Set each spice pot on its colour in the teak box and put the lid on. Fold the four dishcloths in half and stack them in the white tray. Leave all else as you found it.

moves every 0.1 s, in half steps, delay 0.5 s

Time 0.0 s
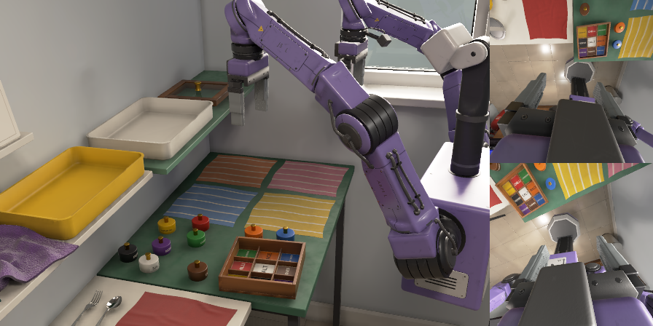C525 R567617618500600500549500587094e639601636 L499607544500600500549500587094e553595495

hold
B500500497
B500500491
B500500481
B500500470
R503500503 B500500460
L501500504 B500500452
B500500445
B500500437
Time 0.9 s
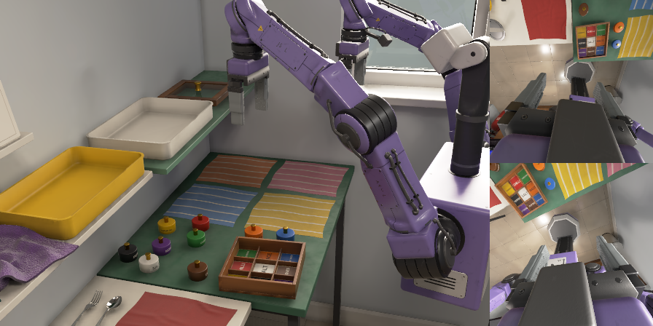C525 R568617619500600500550500587094e640601636 L499608545500600500550500587094e552595495

L502498501 B500500431
B500500425
R503500502 B500500421
L502500501 B500500418
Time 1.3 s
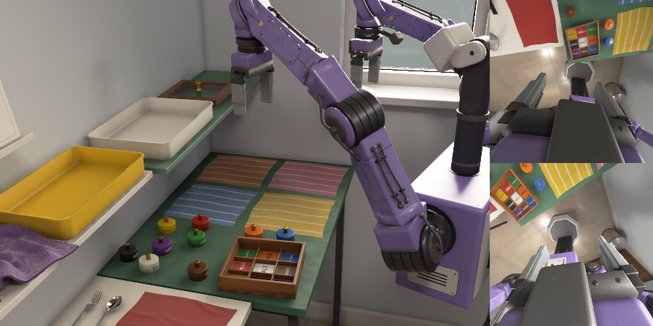C525 R579617626500600500560500580094e651601634 L502608561500600500560500580094e549595504

L502500501 B500500416
B500500415
B500500414
B500500416
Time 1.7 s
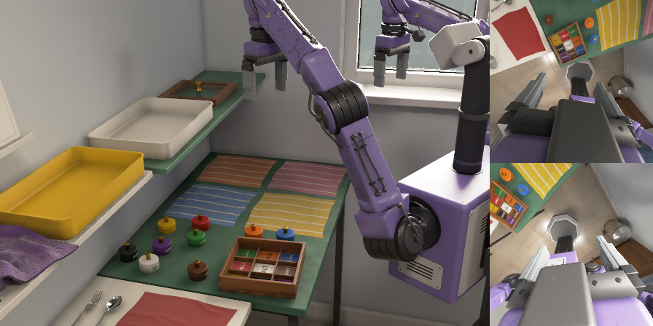C525 R599617634500600500575500566094e670601628 L511607586500600500575500566094e545595520

R500500498 B500500419
B500500423
B500500427
B500500433
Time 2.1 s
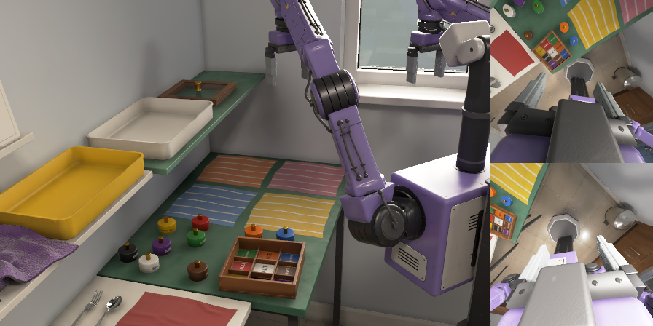C525 R622617638500600500587500549094e692601615 L525608610500600500588500548094e545595541

B500500440
L498500498 B500500448
B500500456
R496498501 B500500465
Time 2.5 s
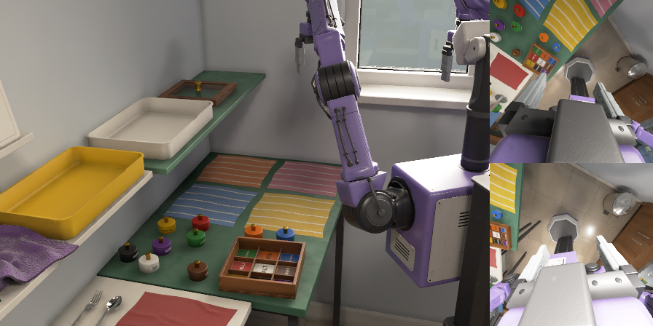C525 R650617636500600500597500524094e710601598 L549608635500600500597500524094e549595560

B500500475
L498500498 B500500485
R496500501 L496500499 B501500494
B509500499
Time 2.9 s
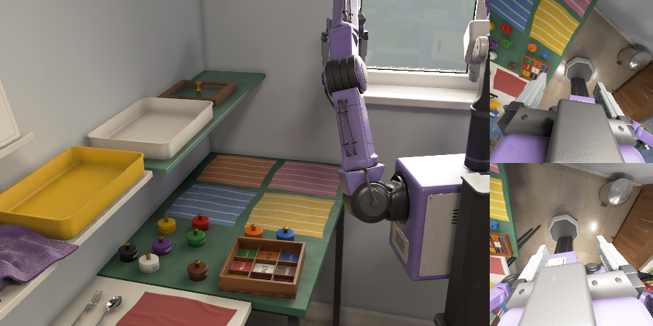C525 R667617631500600500600500508094e721601583 L567608647500600500600500507094e555595574

B524500500
R499502506 B540500500
B551500500
B558500500
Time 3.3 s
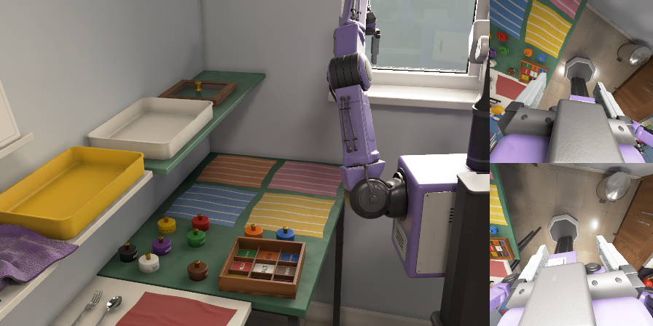C525 R673617629500600500600500501094e724601575 L575608650500600500600500501094e559595580

B560500500
B556500500
B546500500
B532500500
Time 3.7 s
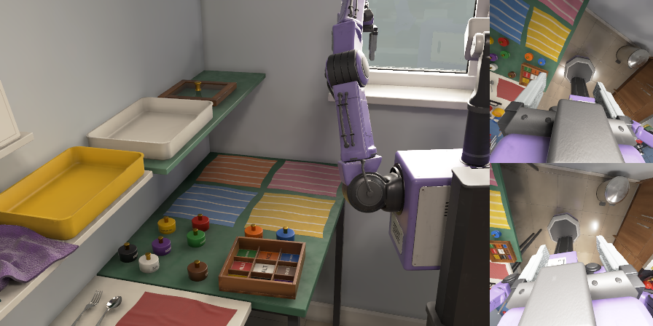C525 R672616635500600501600500501094e724601584 L574607657500600501600500501094e559595588

L500496492 B517500500
B505500502
B500500507
B501500514
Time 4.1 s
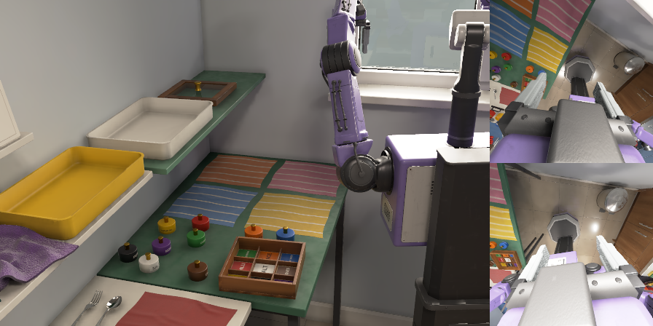C525 R672617662500600500600500501094e724601608 L574608684500600500600500501094e558595612

B504500521
B505500528
L497504507 B506500534
L498500498 B507500540
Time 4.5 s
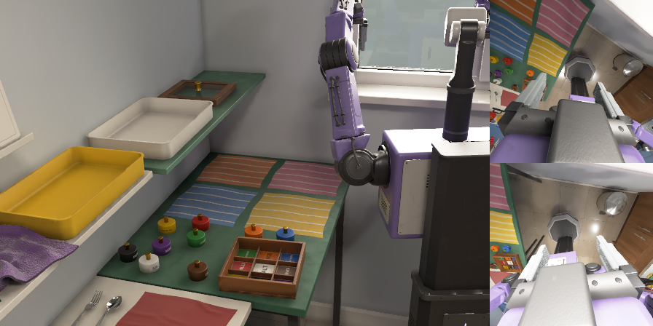C525 R672617671500600500600500501094e724601617 L574608693500600499600500501094e558595621

R497498494 B509500546
L498498496 B509500552
B510501558
B511501563
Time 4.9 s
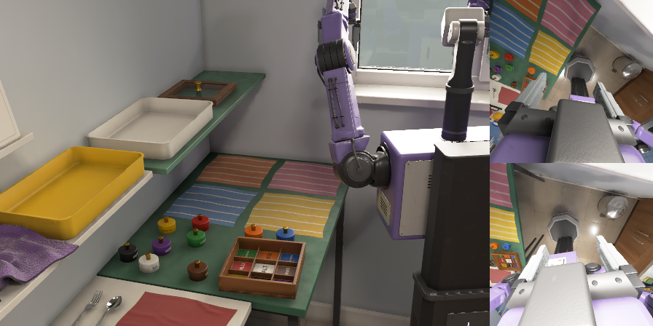C525 R666617675500600500600500508094e721601623 L566608690500600500600500507094e556595618

B512501567
L498500498 B513501571
B513501575
B514501579
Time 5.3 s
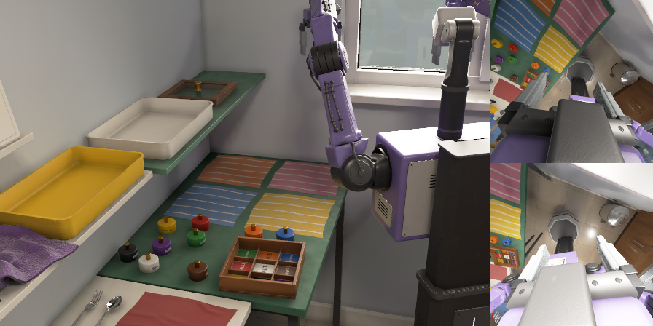C525 R651617682500600500598500521094e714601638 L551607683500600500598500521094e550595612

R498500500 B514501581
B515501584
B515501586
L499500497 B516501588
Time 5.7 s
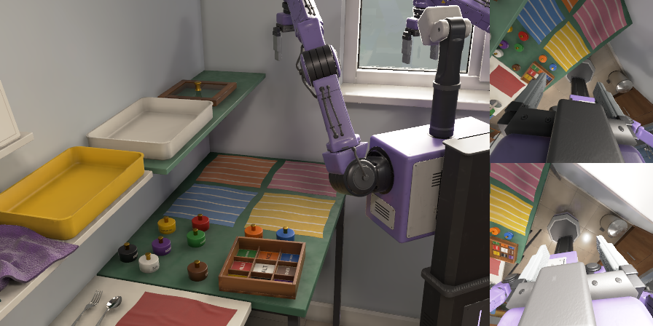C525 R629617689500600500592500540094e699601658 L530607670500600500592500540094e544595601

B516501589
B516501590
B516501590
B516502589
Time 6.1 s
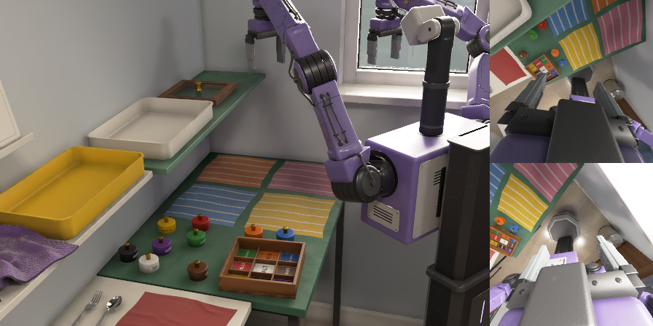C525 R600617692500600500579500561094e677601678 L509607650500600500580500560094e539595586

B515502588
B515502585
B515501582
B515501580
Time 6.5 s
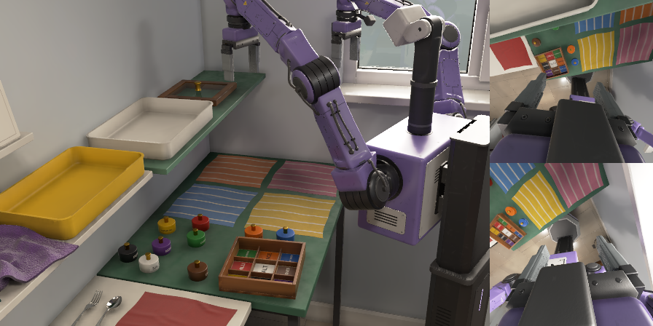C525 R570617688500600500561500579094e648601693 L492608624500600500562500579094e538595569

B514501578
B513501575
B512501570
B511501566
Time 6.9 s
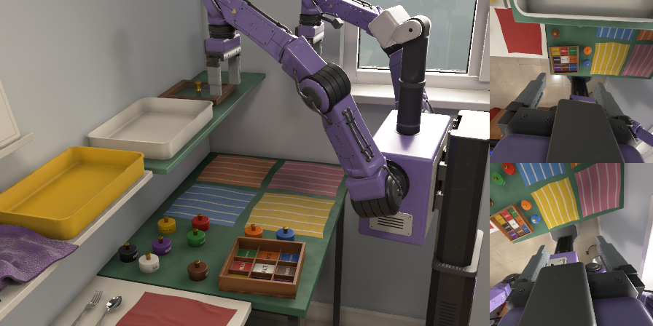C525 R542617676500600500540500592094e616601701 L483608594500600500540500592094e541595553

B511501561
L501498502 B510501555
B509501549
L501500502 B508501544
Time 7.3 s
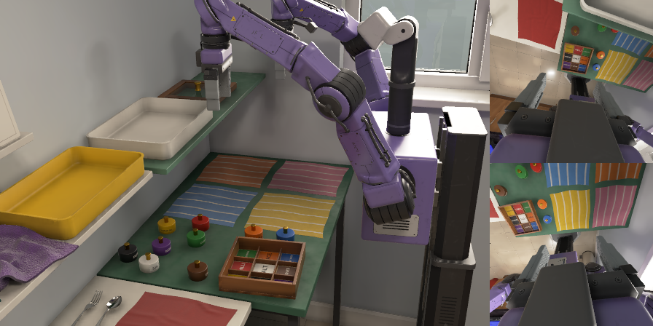C525 R523617662500600500521500598094e587601701 L481608570500600500521500598094e547595540

B507501539
R502498502 L500500502 B505501532
L500500502 B504501525
B503501518
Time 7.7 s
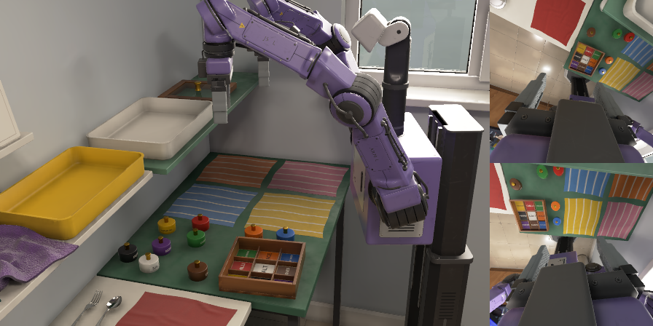C525 R508617644500600500501500600094e565601696 L484607546500600500501500600094e554595530

R501500504 B502501512
L499500504
hold
L500498502
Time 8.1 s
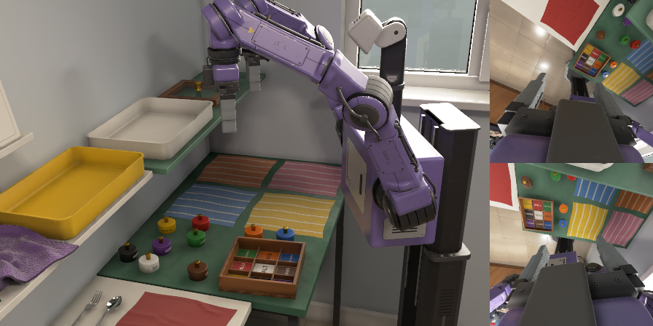C525 R501617634500600500491500600094e551601690 L488608534500600501491499600094e559595525

hold
hold
hold
R500504500 L500504500 B500500500
